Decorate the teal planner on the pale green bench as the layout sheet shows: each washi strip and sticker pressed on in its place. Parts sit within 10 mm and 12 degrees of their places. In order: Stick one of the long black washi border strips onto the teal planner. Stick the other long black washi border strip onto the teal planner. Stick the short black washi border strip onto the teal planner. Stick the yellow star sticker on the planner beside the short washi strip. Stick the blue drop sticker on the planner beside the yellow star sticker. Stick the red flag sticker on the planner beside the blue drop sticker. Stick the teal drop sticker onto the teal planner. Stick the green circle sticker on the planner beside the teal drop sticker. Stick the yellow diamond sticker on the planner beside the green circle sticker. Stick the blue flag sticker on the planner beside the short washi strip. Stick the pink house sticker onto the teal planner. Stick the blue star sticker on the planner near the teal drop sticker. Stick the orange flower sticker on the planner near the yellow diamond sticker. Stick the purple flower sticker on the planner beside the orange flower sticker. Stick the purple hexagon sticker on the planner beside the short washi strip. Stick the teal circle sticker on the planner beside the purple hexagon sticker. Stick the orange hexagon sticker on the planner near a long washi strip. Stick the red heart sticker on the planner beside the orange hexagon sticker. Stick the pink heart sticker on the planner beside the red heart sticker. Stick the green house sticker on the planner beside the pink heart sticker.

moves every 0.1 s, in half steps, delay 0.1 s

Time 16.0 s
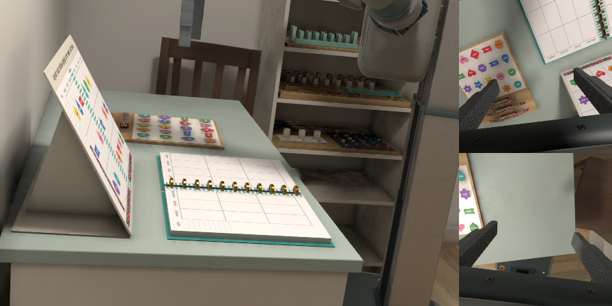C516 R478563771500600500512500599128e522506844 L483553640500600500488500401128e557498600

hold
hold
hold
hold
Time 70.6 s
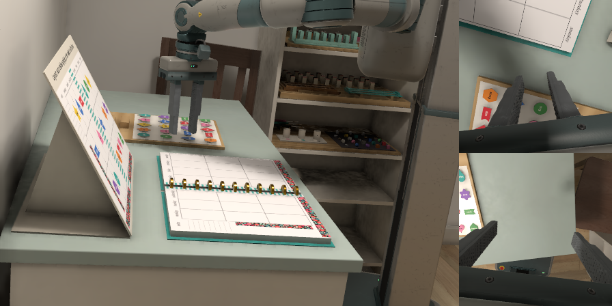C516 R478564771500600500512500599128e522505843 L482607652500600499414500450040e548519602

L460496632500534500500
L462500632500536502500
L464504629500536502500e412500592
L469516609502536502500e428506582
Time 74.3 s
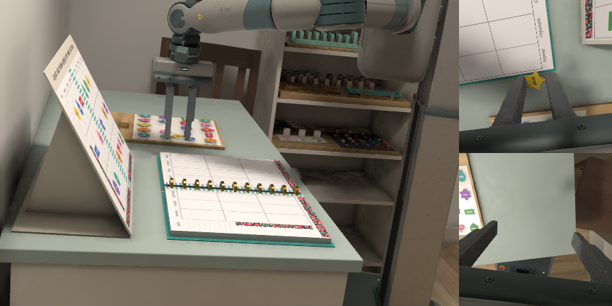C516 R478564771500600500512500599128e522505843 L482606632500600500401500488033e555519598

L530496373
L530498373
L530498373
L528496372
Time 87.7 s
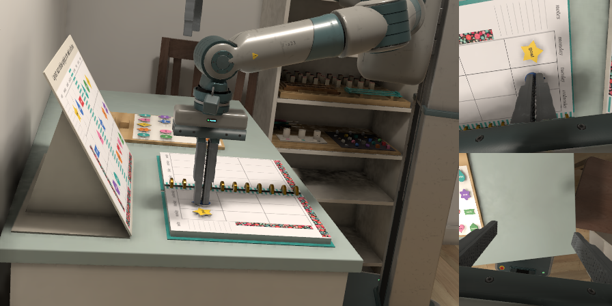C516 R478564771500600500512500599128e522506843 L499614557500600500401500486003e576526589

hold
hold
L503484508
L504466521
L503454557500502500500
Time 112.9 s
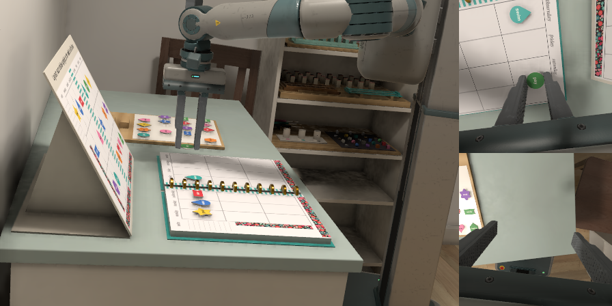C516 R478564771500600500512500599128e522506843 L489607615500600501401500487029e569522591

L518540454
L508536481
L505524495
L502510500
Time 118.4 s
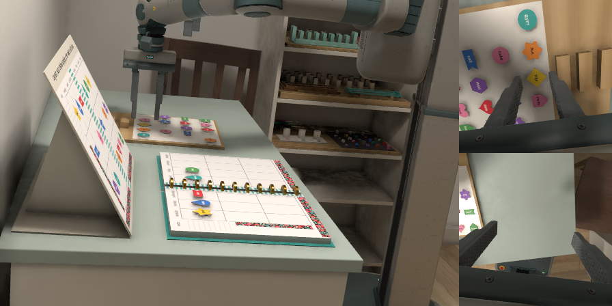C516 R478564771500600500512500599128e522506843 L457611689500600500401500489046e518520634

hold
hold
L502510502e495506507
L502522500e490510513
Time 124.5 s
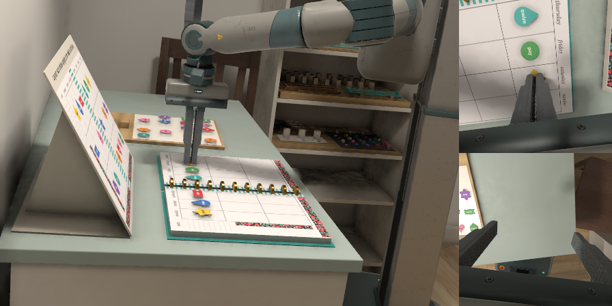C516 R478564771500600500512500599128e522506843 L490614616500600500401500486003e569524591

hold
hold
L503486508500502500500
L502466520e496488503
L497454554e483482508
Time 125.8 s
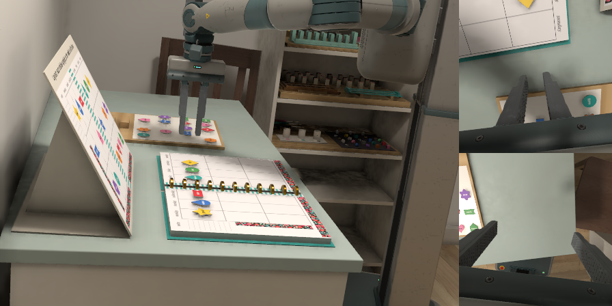C516 R478564771500600500512500599128e522506843 L487607652500600499401500488026e552519600

L492502632
L495516610500502500500
L496526582e439506553
L498522548e464506532
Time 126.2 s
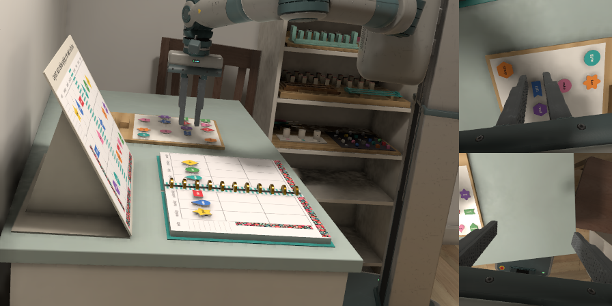C516 R478564771500600500512500599128e522506843 L486608674500600499401500489026e537518611

L501512522e484502514
L503502506502500500500
hold
hold
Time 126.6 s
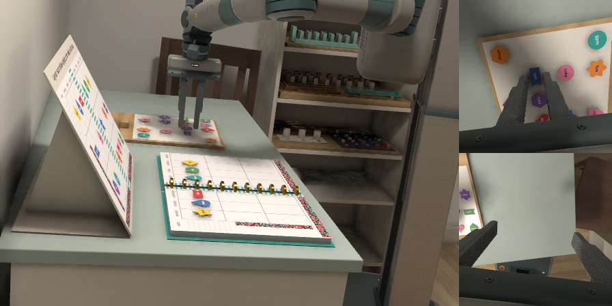C516 R478564771500600500512500599128e522506843 L485611680500600499401500489026e533518615

L502510502
L500522502
L502528502
L502520502
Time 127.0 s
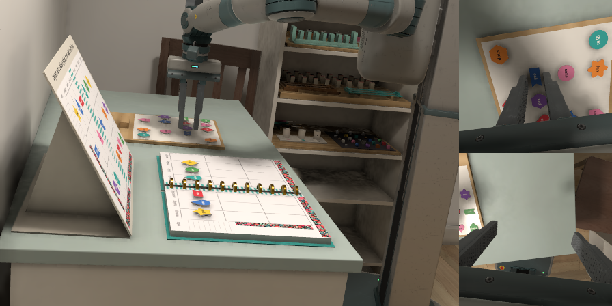C516 R478564771500600500512500599128e522506843 L485613680500600500401500489026e533519615

L502510502
hold
hold
L502498500500500500485
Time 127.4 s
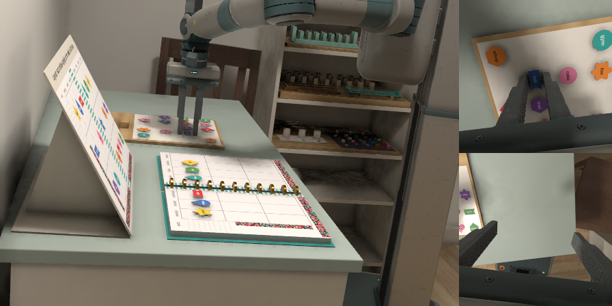C516 R478564771500600500512500599128e522506843 L485616680500600500401500489026e532520615

hold
hold
hold
L502494502
L504478498
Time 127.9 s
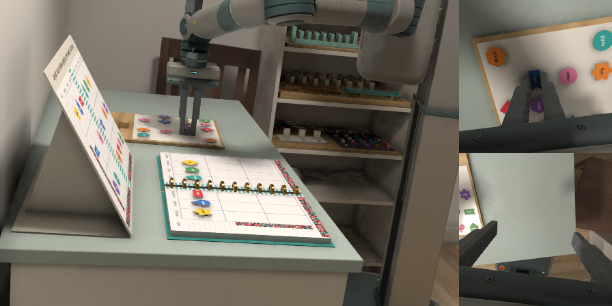C516 R478564771500600500512500599128e522506843 L485616680500600500401500489017e533520615

L505458491
L513446459
L523448426e559482449
L531464395500498500500e581492433
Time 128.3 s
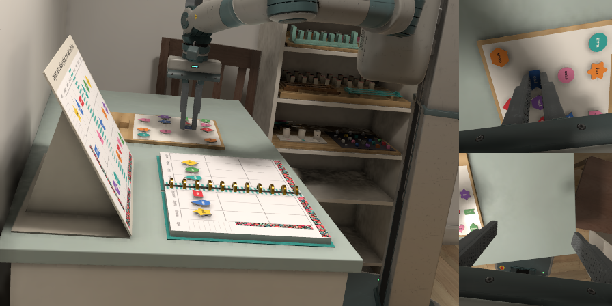C516 R478564771500600500512500599128e522506843 L485611678500600500401500489017e535519613

L535482379e589502432
L535494375e592510437
L535498375e592514443
L535496375e591516449
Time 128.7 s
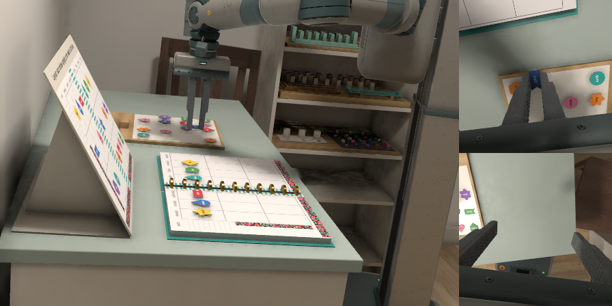C516 R478564771500600500512500599128e522506843 L491606658500600501401500489017e551518601

L535496373
L537498374
L535498373498498500500
L535498373
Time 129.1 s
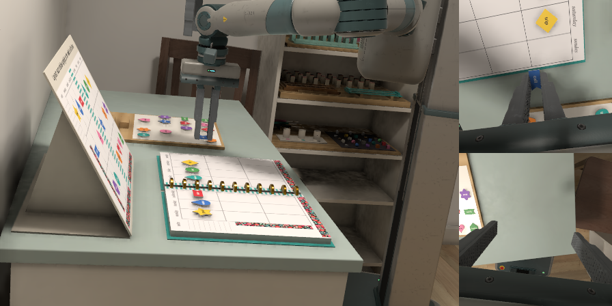C516 R478564771500600500512500599128e522506843 L496606636500600501401500489017e567521592

L535498373
L535498375
L535498375
L535498375
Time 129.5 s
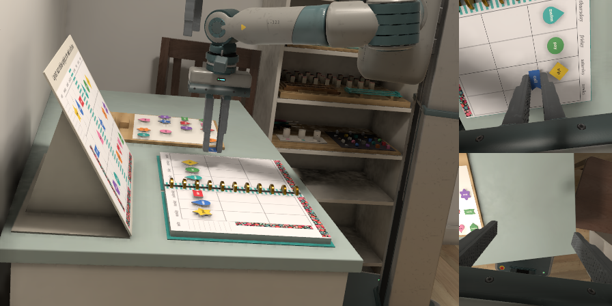C516 R478564771500600500512500599128e522506843 L502606614500600501401500488017e582525587

L537498374498498500500
L535496373
L535496373
L535496375
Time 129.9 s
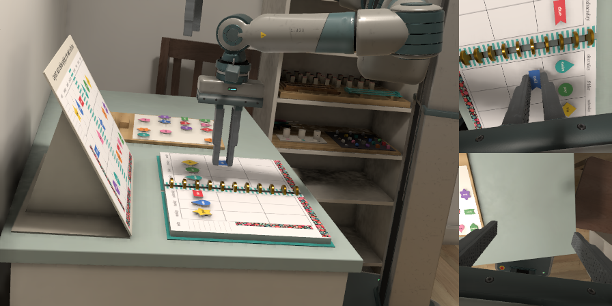C516 R478564771500600500512500599128e522506843 L508606592500600501401500487017e592527585

Re498502498 L535498373e525512497
L535498373
L535498373498498502500
L535506373
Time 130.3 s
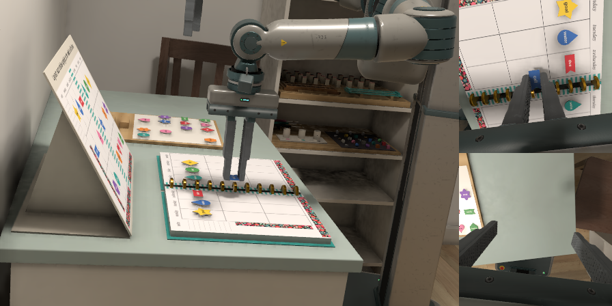C516 R478564771500600500512500599128e522506843 L514606571500600501401500487017e597528584

L534516385
L524530414
L514540447
L507536479
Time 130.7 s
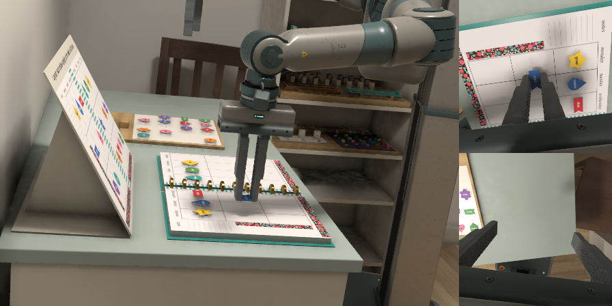C516 R478564771500600500512500599128e522506843 L519609550500600501401500486017e597528584

L505524495
L502510502
hold
hold
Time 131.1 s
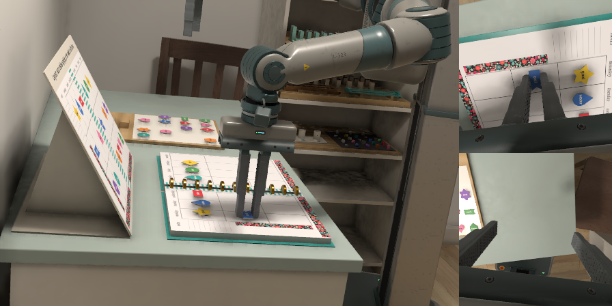C516 R478564771500600500512500599128e522506843 L520615547500600500401500486017e595528585

hold
L502498502500500500510
L502498502500500500508
hold
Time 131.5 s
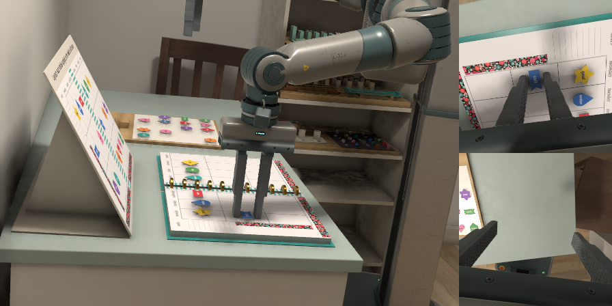C516 R478564771500600500512500599128e522506843 L520615547500600500401500486027e595528585

hold
L502494502
L502488502
L502480500
L504478500
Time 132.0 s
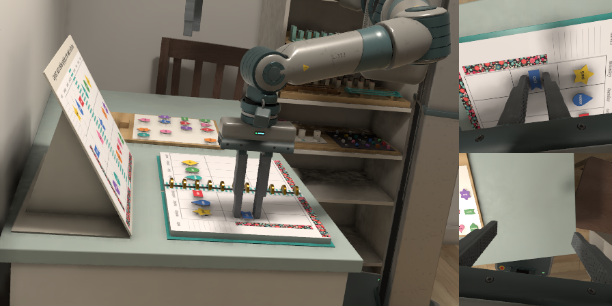C516 R478564771500600500512500599128e522506843 L520615547500600500401500486025e595528585

L502482502500500500481
hold
L502494502
L502498502
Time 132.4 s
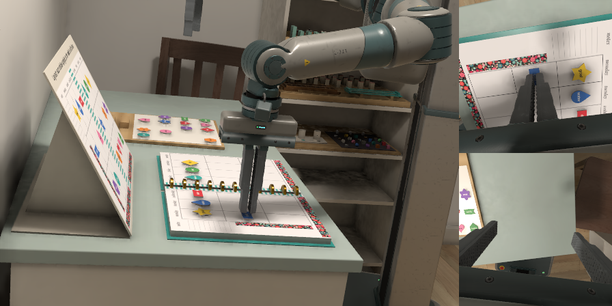C516 R478564771500600500512500599128e522506843 L520612547500600500401500486002e595528584

L502502502
L502512502
L504516502
L504514502
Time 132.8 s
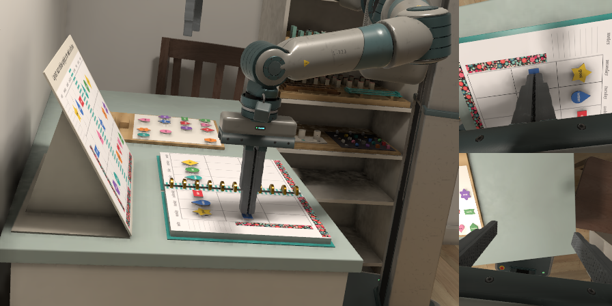C516 R478564771500600500512500599128e522506843 L520613547500600500401500486002e595528585

hold
hold
hold
L501486506
L496466518
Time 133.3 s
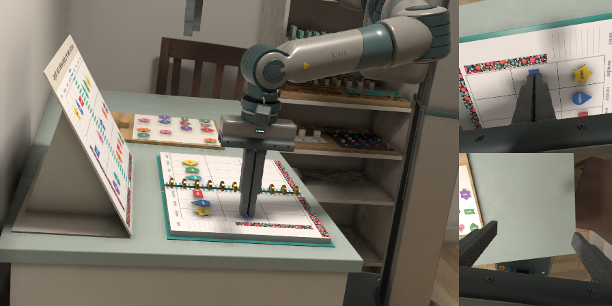C516 R478564771500600500512500599128e522506843 L520614547500600500401500486002e595528585

L482454550
L470456583
L459470610
L453484619
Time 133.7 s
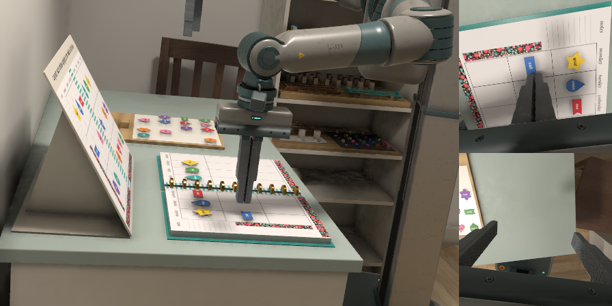C516 R478564771500600500512500599128e522506843 L517608554500600500401500486002e596528584

L451494625
L451498625502502500539
L451498625
L451496625
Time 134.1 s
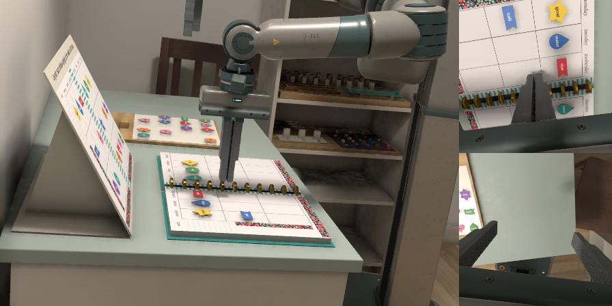C516 R478564771500600500512500599128e522506843 L508607575500600499401500487010e592527585

L450496627
L450496627
Re498504496 L451498625e425482519
L451498625e418478524
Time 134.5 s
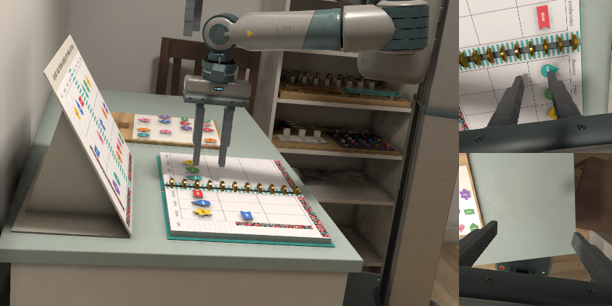C516 R478564771500600500512500599128e522506843 L499607596500600499401500487041e583525587

L451496623
L451496625
L451496625502502500500
L451496625
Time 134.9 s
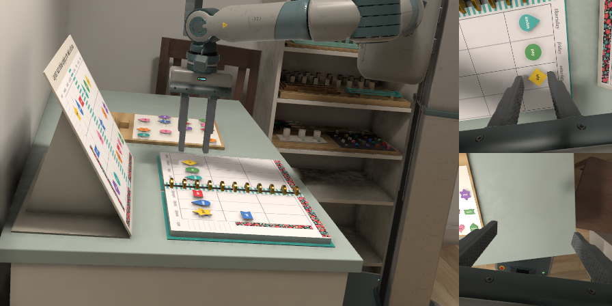C516 R478564771500600500512500599128e522506843 L490607617500600499401500487041e570522591

L451498625e405480549
L451498625
L451496625
L451496625
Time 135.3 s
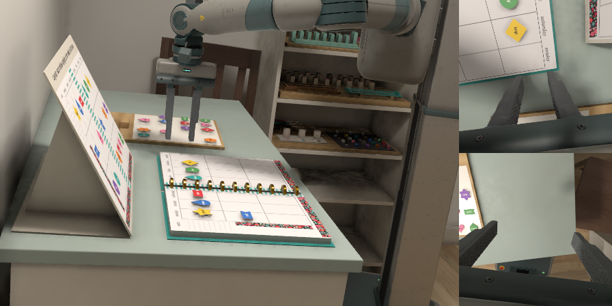C516 R478564771500600500512500599128e522506843 L481607638500600500401500488041e554519599

L451498625500502500500
L451498625
L451498625e407492585
L451496625e413494588
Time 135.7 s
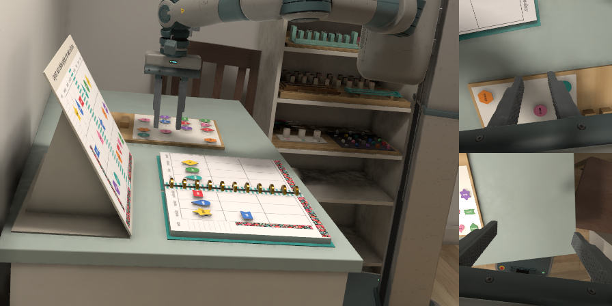C516 R478564771500600500512500599128e522506843 L472607660500600500401500489041e538517610

L451496625e418494591
L453498625e420500599
L451500625e425504602
L451504621e433508601
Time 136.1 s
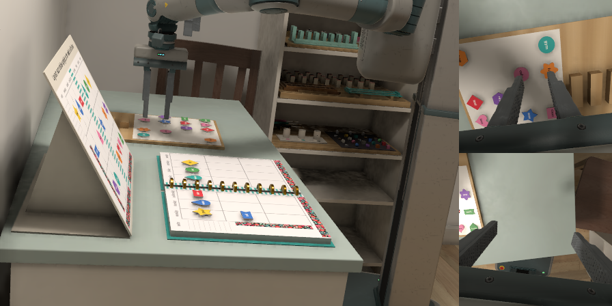C516 R478564771500600500512500599128e522506843 L463607681501600500401501489041e523516626

L460514600502502502500e445514588
L473524575
L487522543
hold
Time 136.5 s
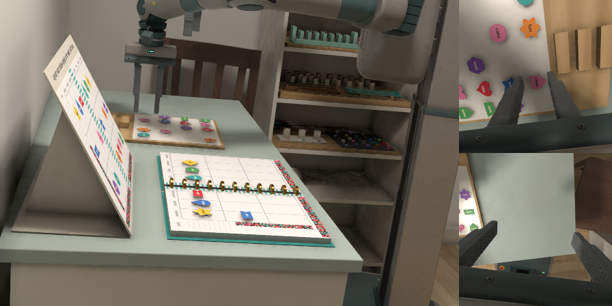C516 R478564771500600500512500599128e522506843 L456609699501600500401501489041e513517641

hold
L502498500
hold
L502500500
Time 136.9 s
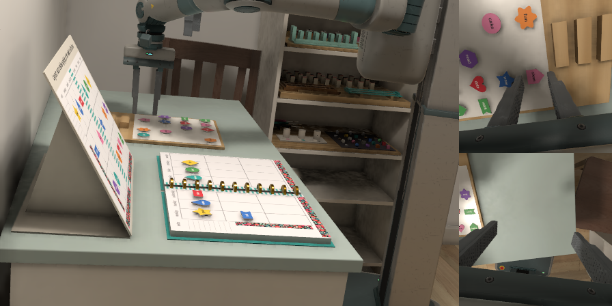C516 R478564771500600500512500599128e522506843 L455611701500600500401500490041e512518643

L500512500
L500522500
L502526500
L502520500
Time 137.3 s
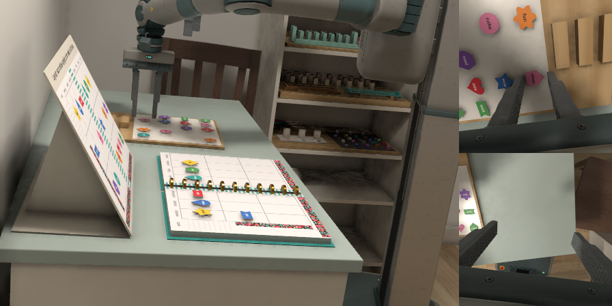C516 R478564771500600500512500599128e522506843 L455614701500600500401500490041e512520643

L502510500
hold
hold
L504498500498500500485
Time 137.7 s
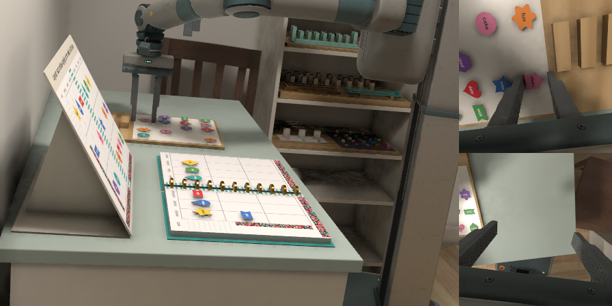C516 R478564771500600500512500599128e522506843 L455616701500600500401500490041e512521643

hold
hold
hold
L502494500
L504476498
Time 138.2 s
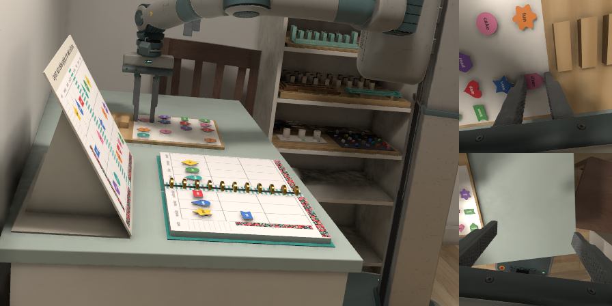C516 R478564771500600500512500599128e522506843 L455616701500600500401500490031e512521644

L507456489
L521444458
L537448424500498500500e540472432
L553466396e557480410
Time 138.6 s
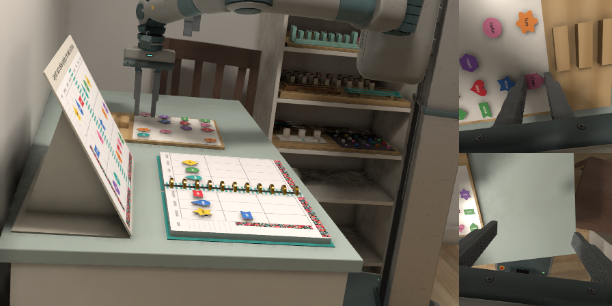C516 R478564771500600500512500599128e522506843 L456610699500600499401500490031e514518641

L558482384e566490405
L561494378e572498406
L561496378
L561498378
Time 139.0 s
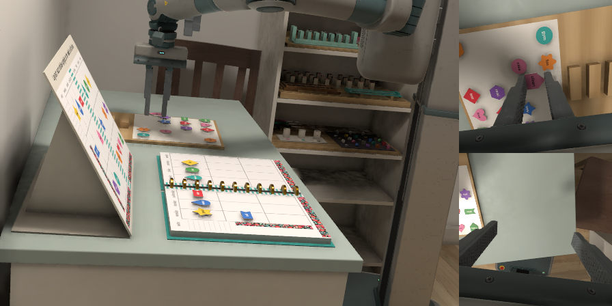C516 R478564771500600500512500599128e522506843 L465606680499600500401499489031e525515624

L563498379
L563498379500498500500
L561496376e591508428
L561496376
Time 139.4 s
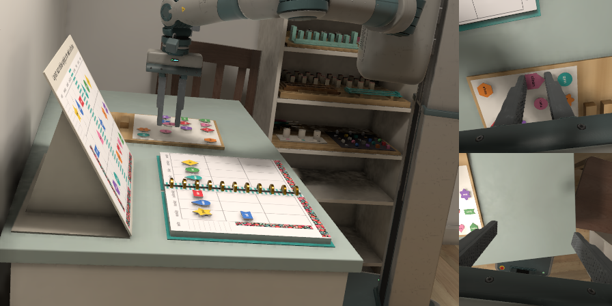C516 R478564771500600500512500599128e522506843 L475606658500600500401500489031e541517608

L561498378
L561498378
L561498378
L561498378e590516458
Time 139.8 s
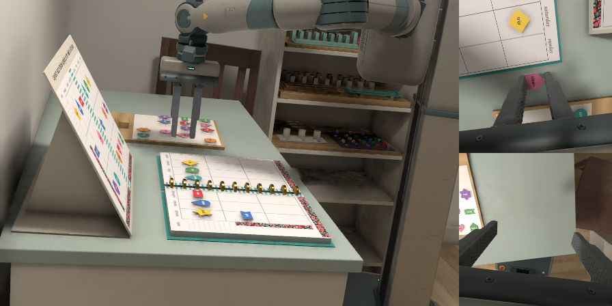C516 R478564771500600500512500599128e522506843 L485606637499600501401499488031e558520596

L561498378498498500500
L561498378
L561498378
L561498378
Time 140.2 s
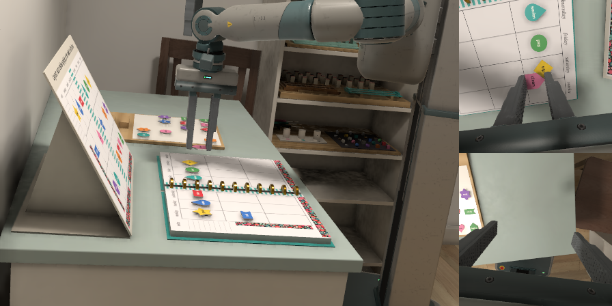C516 R478564771500600500512500599128e522506843 L495606616499600500401499487031e575523589

L561496378
L561496376
L561498378
L559506380498498500500
